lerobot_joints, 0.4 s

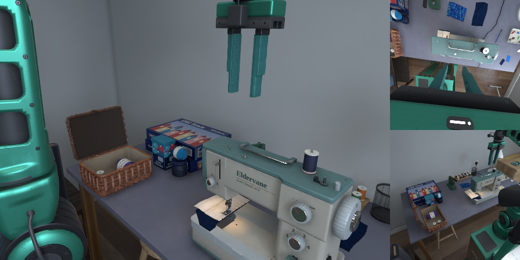R joints 12 -5 -5 94 -7 90 -11, 653 -172 451, -1 1 -100, 0 -100 -1, 46. Camera 175 -530 574, 65 68 -34, 73 -69 0
{"j1.pos": 11.9, "j2.pos": -4.8, "j3.pos": -5.2, "j4.pos": 94.2, "j5.pos": -6.5, "j6.pos": 90.3, "j7.pos": -10.6, "grip.pos": 36}

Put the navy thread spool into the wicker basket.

{"j1.pos": 21.7, "j2.pos": 3.2, "j3.pos": -4.5, "j4.pos": 90.1, "j5.pos": -7.7, "j6.pos": 86.1, "j7.pos": -18.6, "grip.pos": 36}
